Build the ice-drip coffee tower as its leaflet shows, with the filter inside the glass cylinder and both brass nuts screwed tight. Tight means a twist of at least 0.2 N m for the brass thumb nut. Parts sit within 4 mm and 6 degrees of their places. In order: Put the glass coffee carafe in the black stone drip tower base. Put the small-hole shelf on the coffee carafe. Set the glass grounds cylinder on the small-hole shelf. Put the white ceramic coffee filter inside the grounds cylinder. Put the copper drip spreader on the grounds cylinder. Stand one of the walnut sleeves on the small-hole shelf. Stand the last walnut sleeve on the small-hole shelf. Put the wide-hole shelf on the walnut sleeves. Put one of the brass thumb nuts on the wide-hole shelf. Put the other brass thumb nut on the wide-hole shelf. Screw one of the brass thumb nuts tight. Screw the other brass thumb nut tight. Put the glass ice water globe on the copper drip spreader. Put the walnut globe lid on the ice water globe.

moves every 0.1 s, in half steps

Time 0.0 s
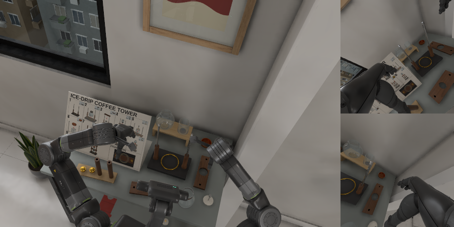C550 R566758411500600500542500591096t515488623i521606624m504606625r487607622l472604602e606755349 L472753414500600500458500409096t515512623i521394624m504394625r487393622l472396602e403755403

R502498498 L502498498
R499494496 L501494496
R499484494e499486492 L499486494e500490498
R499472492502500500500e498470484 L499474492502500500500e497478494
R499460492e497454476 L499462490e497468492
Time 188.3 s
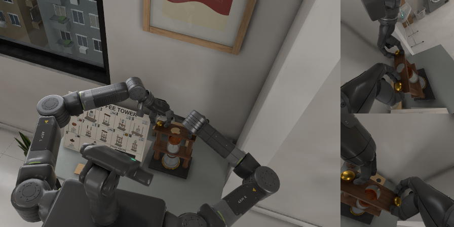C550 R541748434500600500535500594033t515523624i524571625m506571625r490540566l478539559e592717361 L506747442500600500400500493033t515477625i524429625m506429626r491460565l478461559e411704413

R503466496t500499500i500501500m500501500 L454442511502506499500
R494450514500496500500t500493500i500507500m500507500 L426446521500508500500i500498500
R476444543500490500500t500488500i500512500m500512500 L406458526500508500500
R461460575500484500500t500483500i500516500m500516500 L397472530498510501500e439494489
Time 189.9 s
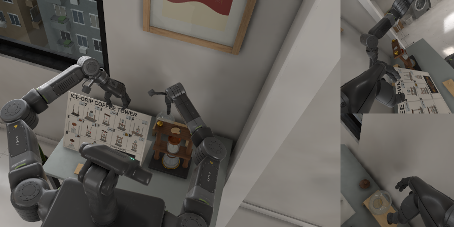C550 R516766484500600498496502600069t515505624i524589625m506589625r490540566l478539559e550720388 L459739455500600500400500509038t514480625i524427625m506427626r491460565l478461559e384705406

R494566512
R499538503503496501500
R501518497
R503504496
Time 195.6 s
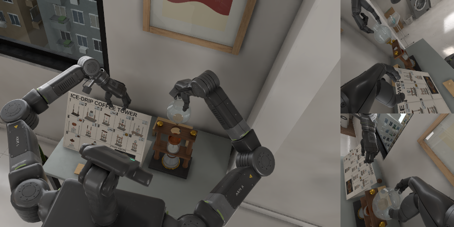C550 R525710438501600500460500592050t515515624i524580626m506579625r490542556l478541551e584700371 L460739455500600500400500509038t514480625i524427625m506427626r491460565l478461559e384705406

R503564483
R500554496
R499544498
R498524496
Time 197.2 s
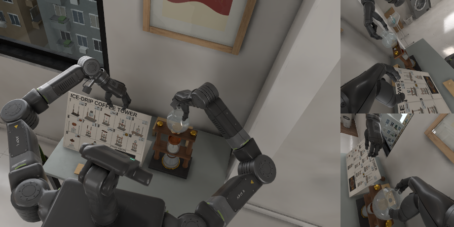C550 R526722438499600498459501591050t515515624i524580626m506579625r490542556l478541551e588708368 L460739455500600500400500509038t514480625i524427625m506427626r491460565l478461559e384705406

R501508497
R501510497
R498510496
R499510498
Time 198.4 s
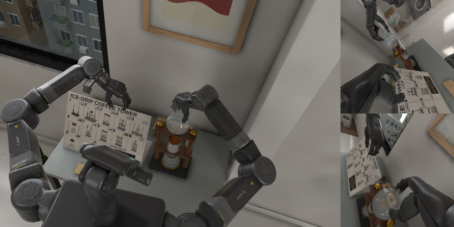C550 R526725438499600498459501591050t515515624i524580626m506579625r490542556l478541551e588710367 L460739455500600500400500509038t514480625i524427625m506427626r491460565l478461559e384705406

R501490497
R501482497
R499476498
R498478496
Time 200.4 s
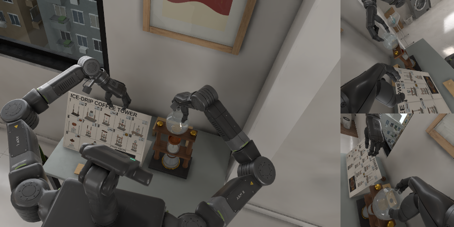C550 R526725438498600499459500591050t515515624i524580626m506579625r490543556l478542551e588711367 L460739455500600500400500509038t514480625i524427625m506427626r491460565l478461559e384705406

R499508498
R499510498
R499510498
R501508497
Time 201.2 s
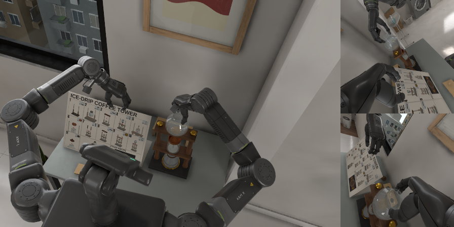C550 R526728438498600499459500591050t515515624i524580625m506579625r490543556l478542551e588712367 L460739455500600500400500509038t514480625i524427625m506427626r491460565l478461559e384705406

hold
R499498498t500516498i499491499m500493498 L501488497500492500500t501496500i500502500m500504500
Rt500505500i500497500m500497500 L503478496501484502500t501495500i500504500m500505500
Rt500499500i500501500m500501500 L505464496500474504500i500504500
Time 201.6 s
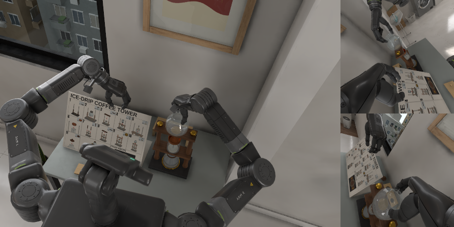C550 R526728438498600499459500591051t515513625i524581625m506579626r490543556l478542551e588712367 L460737455499600500400499503031t515476625i524429625m506431626r491460565l478461559e383704405

Rt500499500i500502500 L506456495500468504500t500496499i500501500m500502499
Rt500499500i500502500m500502500 L509448496500462504500t501489497i499504499m500505498r499500498l500500498
R501494497t500498500i500502500m500502500 L512448497501458506500t499500500i500501500m501500500r500500501l500501500
R501480497t500497500i500503500m500503500 L515446495499458507500t500503501m500499501r500500501
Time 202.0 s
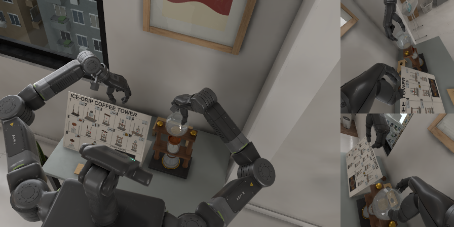C550 R526728438498600499459500591056t515511625i524583625m506582626r490543556l478542551e588712367 L462728455495600499403495478023t515471623i523432625m506433625r490460565l478461559e382699405

R502458495t500503500i500497500m500497500r500497510l501497509 L519448493498458505500
R511434486500504500500t500510500i500491500m500490500 L522450491498458505500m500499500e513454500
R524420473500508500500t500512500i500488500m500488500 L524452490498458505500
R544418454502512499500t500506500i500493500m500494500 L527450491498458505500
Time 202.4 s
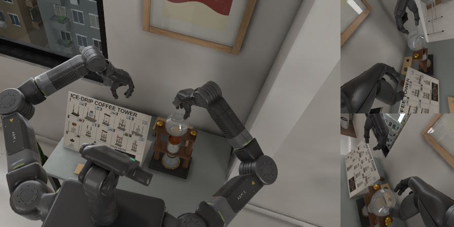C550 R528718436497600499461500592041t515519625i524576626m506574626r490540566l479539559e588708367 L465720454493600496411492456028t515475625i524431625m506432625r490460566l478462559e384691405

R557426439502512499500t500503500i500494500m500496500 L529452490498458505500
R566438430501512497500t500502499i499498499m500498499 L531454490498458505500
R571448426499512498500t500510498i499494499m500493498r500500498l500500498e545476436 L532456489495460504500
R574458424499512498500t500501500i500499500m500499500r500501500l501500500 L532458489495460504500
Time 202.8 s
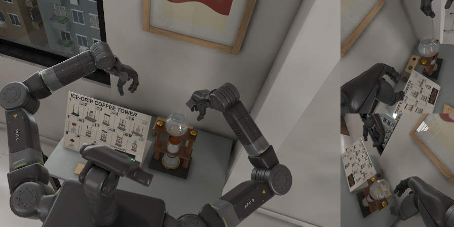C550 R541705423498600500470500595028t515526624i523569625m506568624r490540565l479539559e596702358 L471711452491599491428487432028t515475625i524431625m507432625r490460566l478462559e390683406

R573466422499512498500t500506499i500496500m500497499r500500499l500500499 L533460491495458504500
R571480426499512498500t500497501i500502501m500503501r500500501l500500501 L535462490497458504500
R564488431499510498500 L537462489497458504500
R548502448499508498500i500502500 L539466488495460503500
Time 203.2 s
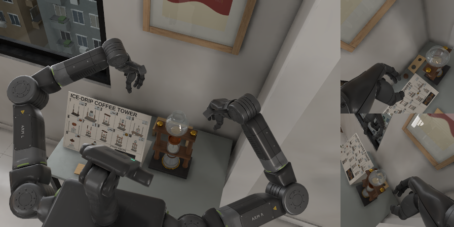C550 R555702410499600500477500597030t515525624i523570626m506570625r490540566l479539559e604701344 L478704451492599486449484415028t515475625i524431625m507432625r490460566l478462559e399676406

R530510465 L539468488495460503500
R512512483500502500500 L539476488495460503500
R502504495500502500500 L535484490496462502500e555470493
L525496492496470502500e539480494
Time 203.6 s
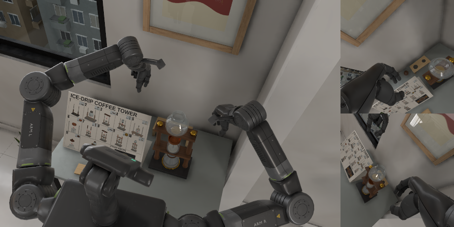C550 R558704407499600500479499598031t515524624i523570625m506570625r490540566l479539560e606702337 L486700449494598481472480406028t515475625i524431625m507432625r490460566l478462559e410670406

L513504494498480501500
L503506496
hold
R496498497
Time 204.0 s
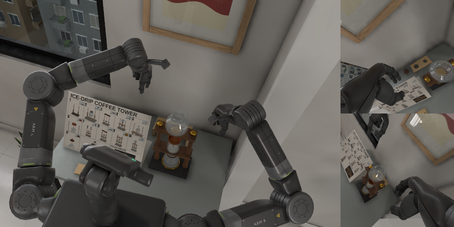C550 R558704407499600500479500598031t515524624i523570625m506570625r490540566l479539560e606702338 L488701448495598480478479405028t515475625i524431625m507432625r490460566l478462559e413669406

hold
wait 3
R495498498 L495498498
hold
hold
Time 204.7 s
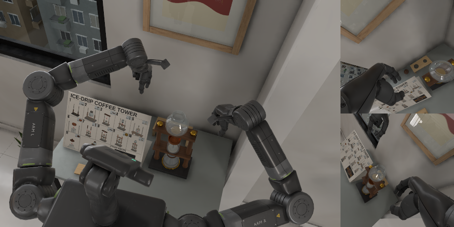C550 R558704407499600500479500598031t515524624i523570625m506570625r490540566l479539560e606702338 L487701448495598480478479405028t515475625i524431625m507432625r490460566l478462559e413669406

hold
hold
B500505498
B500513495
B500525491
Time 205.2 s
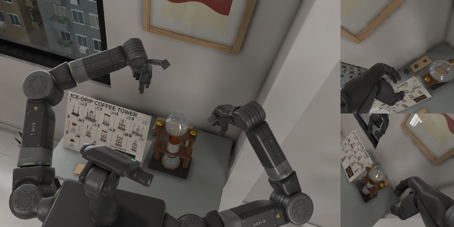C550 R557704407499600500480500598031t515524624i523570625m506570625r490540566l479539560e604702337 L487701448495598480478479405028t515475625i524431625m507432625r490460566l478462559e411669406

L485498501499500498500 B499535487
B499546483
L490498498 B500554480
B500561477
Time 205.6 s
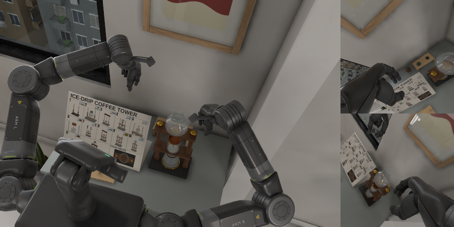C550 R543704406500600500484500599031t515524624i523570625m506570625r490540566l479539560e588702336 L474701451494598480473479406028t515475625i524431625m507432625r490460566l478462559e397669412

B500565475
B500568474
B500570474
B500570474
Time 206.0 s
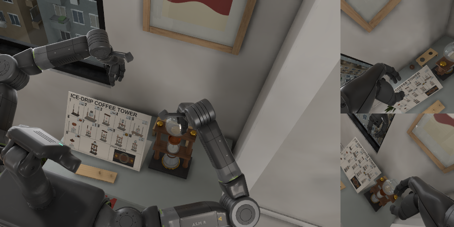C550 R522704407499600500491500600031t515524624i523570625m506570625r490540566l479539560e562702332 L457701456493598480466479408028t515475625i524431625m507432625r490460566l478462559e378669423

B500568474
B500565475
B500559478
B500552481
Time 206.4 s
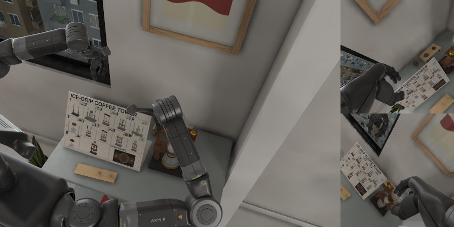C550 R504704408500600500497500600031t515524624i523570625m506570625r490540566l479539560e536702330 L442701461492598481461479410028t515475625i524431625m507432625r490460566l478462559e360669434

B500544483
B500534487
B500523491
B500512496
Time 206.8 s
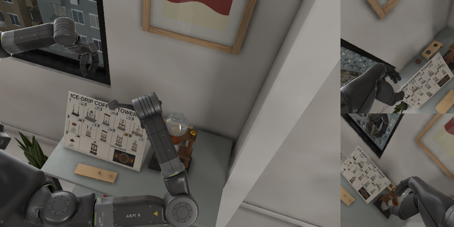C550 R491704410500600500502500600031t515524624i523570625m506570625r490540566l479539560e522702331 L432701466491598481457479412028t515475625i524431625m507432625r490460566l478462559e350669442

hold
hold
hold
hold
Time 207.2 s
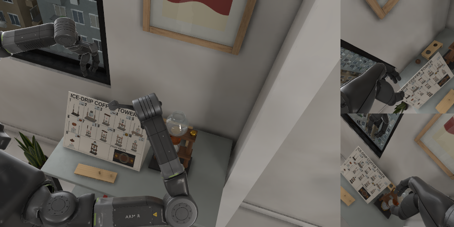C550 R491704410499600500502500600031t515524624i523570625m506570625r490540566l479539560e521702331 L432701466491598481456479412028t515475625i524431625m507432625r490460566l478462559e349669442

hold
hold
hold
hold
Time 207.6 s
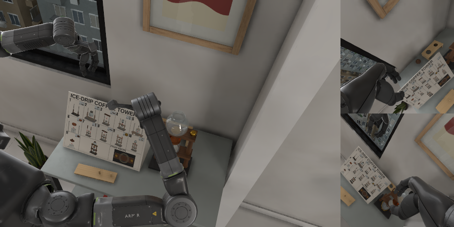C550 R490704410500600500502500600031t515524624i523570625m506570625r490540566l479539560e521702331 L431701467491598481456479412028t515475625i524431625m507432625r490460566l478462559e349669442

hold
R497502500 L497502500e503512503
R496510501e499522508 L496512501e506534511
R496524501e501540514 L496528501e508560516
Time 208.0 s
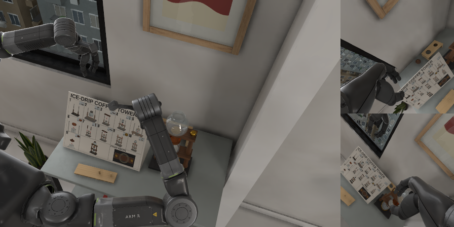C550 R491705410499600500502500600031t515524624i523570625m506570625r490540566l479539560e521703331 L431702466491598481456479412028t515475625i524431625m507432625r490460566l478462559e349671443

R496540501e501554514 L496540501e512578518
R497554500e502564512 L497554500e514590520
R499560498e504568507 L499560498e514590520
R499554498e503564510 L499556498e511580517
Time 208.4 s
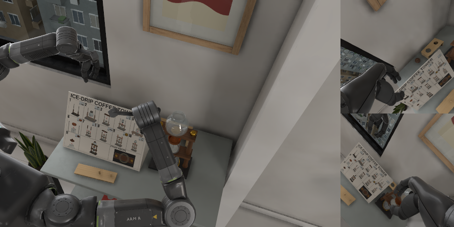C550 R490714410499600500502500600031t515524624i523570625m506570625r490540566l479539560e522714333 L432712467491598481457479412028t515475625i524431625m507432625r490460566l478462559e351687447

R497554500e505562512 L497554500498500501500e511578517
R496550501e504560515 L496552501e513576515
R496550501498500501500e504560515 L497552500e513576515
R497548500e505558512 L497550500e511572517
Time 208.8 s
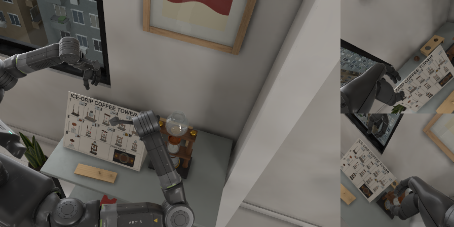C550 R491723410500600500502500600031t515524624i523570625m506570625r490540566l479539560e522726336 L431721467490598481457478413028t515475625i524431625m507432625r490460566l478462559e353701450

R497544500e505552512 L499542498e510564515
R497542500e505552512 L497542500e510564515
R496538498e506548513 L496540498e511560514
R496540498e506550513 L496542498e513564515
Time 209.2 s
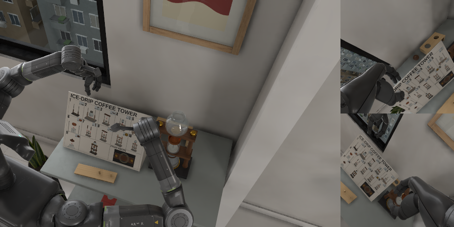C550 R491733411499600500502500600031t515524624i523570625m506570625r490540566l479539560e523736338 L432731467490598481457478413028t515475625i524431625m507432625r490460566l478462559e354713453

R496544498e507554512 L497546497e514568517
R499546498e507558515 L499544498e517572517
R497542497e507556518 L497540497e520572518
R497530497e508550522 L495530497e521566516
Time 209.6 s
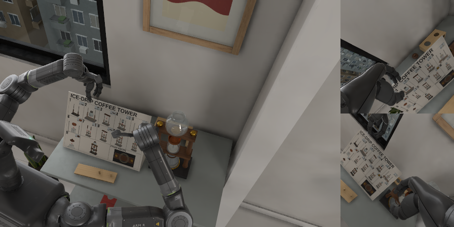C550 R491741410499600500502500600031t515524624i523570625m506570625r490540566l479539560e525746340 L432739467490598481457478412028t515475625i524431625m507432625r490460566l478462559e357726456

R495516497502500499500e506536523 L495518497502500499500e520552512
R495504497 L495504497e515526506
L496496495e508508501
hold
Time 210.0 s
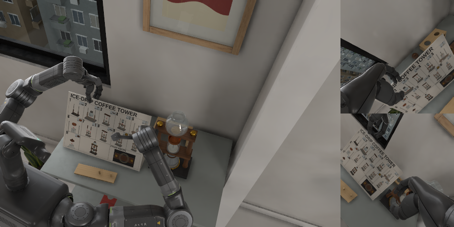C550 R490744410499600501502499600031t515524624i523570625m506570625r490540566l479539560e525751343 L431741467491598481457479412028t515475625i524431625m507432625r490460566l478462559e359733458

R497500497
hold
hold
L510504510496498501500e507490496
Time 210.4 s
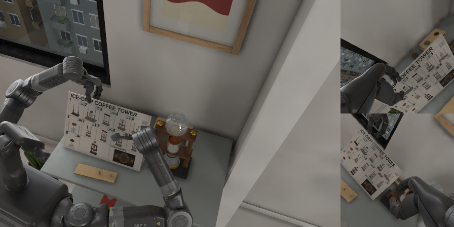C550 R490744410499600500502500600031t515524624i523570625m506570625r490540566l479539560e525751343 L431741466491598481457479412028t515475625i524431625m507432625r490460566l478462559e360733458

L525510521491492505500e521480491
L549518538484486508500e543464480
L566526552478480511500e564454468
L569532552475480510500e578454459
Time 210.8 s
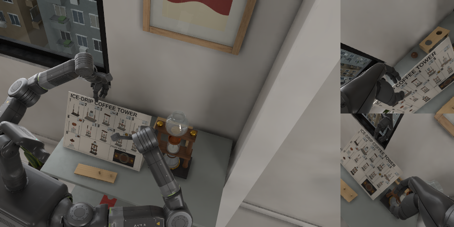C550 R490744410499600500502500600031t515524624i523570625m506570625r490540566l479539560e525751343 L439745472488595471464468412028t515475625i524431625m507432625r490460566l478462559e367727454

L555534542478482508500e575466459
L535538521485486504500e548492473
L513546500e510512497
L497552484e487530516
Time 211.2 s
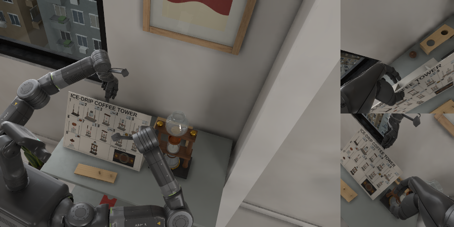C550 R490744410499600500502500600031t515524624i523570625m506570625r490540566l479539560e525751343 L448752477487590459474457413028t515475625i524431625m507432625r490460566l478462559e376724450

L490550482
L490542482t500494500i500504500m500505500
L494532484
L494520487i500504500m500505500
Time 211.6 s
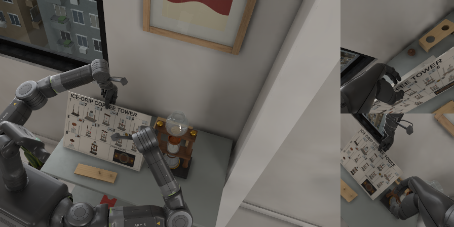C550 R490744410499600500502500600031t515524624i523570625m506570625r490540566l479539560e525751343 L446761474488591460474458413021t515471625i524434625m507435625r490460566l478462559e372729453

Lt500497499i500501500m500501500l501499500
Lt500489497i499505499m500505498r500500498l501499499
L497498500t500499500i500501500m500501500r499500500l500499500
Lt500494498i500503499m500504499r500500499l500500499
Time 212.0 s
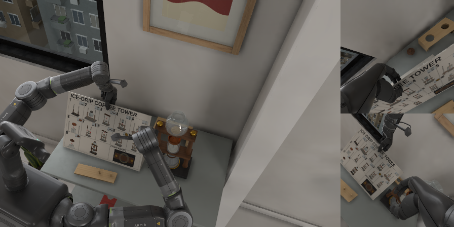C550 R490744410499600500502500600031t515524624i523570625m506570625r490540566l479539560e525751343 L446762473488591459474458413009t515463623i523438625m507439624r490460565l479461559e371731453

Lt500504502i500500501m500500501r500500501l500500501
Lt500499501i500503501m500504501
hold
Lt500496500i500505500m500505500
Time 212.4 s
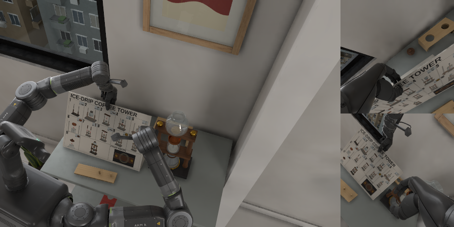C550 R490744410499600500502500600031t515524624i523570625m506570625r490540566l479539560e525751343 L446762473488591459474458413007t515464624i524440626m507442626r490460566l479461560e372731453

Lt500495500i500506500m500506500
Li500506500m500506500
Lt500501500i500506500m500505500
L495494491502500499500t500492497i499504498m499504498l500500499
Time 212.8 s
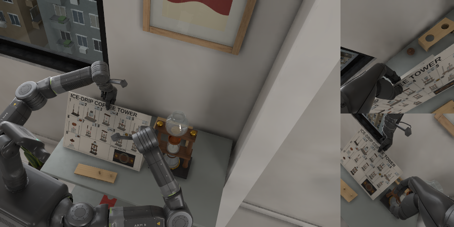C550 R490744410499600500502500600031t515524624i523570625m506570625r490540566l479539560e525751343 L446762473488591459474458413001t515463625i524447626m507447626r490460566l479461560e372731453

L490486475507500496500t502481493i498508496m499508495r500500497l500500497e478480505
L483476457513500494500t503471487i497511494m499512492e465472508
L478472448516500494500r500500497l501500497e463462505
L478472445516500494500i497513494m497514492r500500497l501499498e467462501
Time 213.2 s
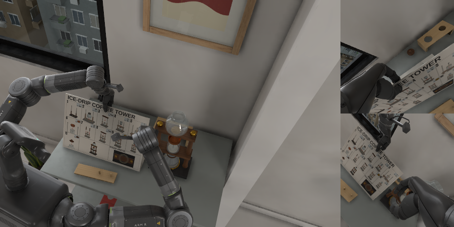C550 R490744410499600500502500600031t515524624i523570625m506570625r490540566l479539560e525751343 L444759467490593466473465410000t516459624i523447625m509447625r490460563l479461557e366726455

L478474445516500494500r500500497l501499498e470462498
L480474447515500496500r500500497l500500498e479466497
L481470451515500496500r500500497l500500498
L484462464510500497500
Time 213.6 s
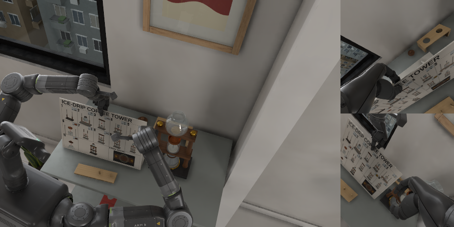C550 R490744410499600500502500600031t515524624i523570625m506570625r490540566l479539560e525751343 L441754457493597477472476407000t516460624i522447625m509448625r490460559l479460554e361720454

L485450481m496514492r500499497l500499498
L472454500e482472494
L449470513e453472500
L428486523r499499499l500499499e425482507
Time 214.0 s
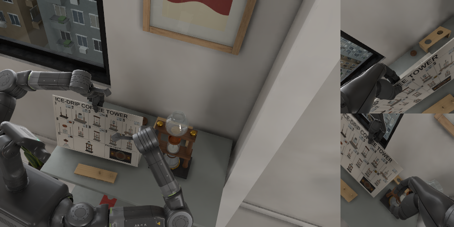C550 R490744410499600500502500600031t515524624i523570625m506570625r490540566l479539560e525751343 L435748457493597478472477407000t515460624i522447625m505448625r490459557l479459552e356715453

L418496526
L416496527
L417496524r500498499l500500499
L417496524
